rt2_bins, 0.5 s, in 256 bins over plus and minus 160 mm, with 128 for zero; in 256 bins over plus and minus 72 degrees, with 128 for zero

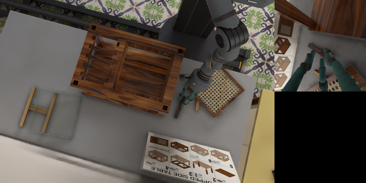R 531 7 34, 59 -18 -78, -52 -83 -20, 35. Base. Camera 735 -178 1350, -15 -4 -99, -27 96 0

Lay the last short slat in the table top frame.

0 133 126 121 128 128 128 184 128 128 128
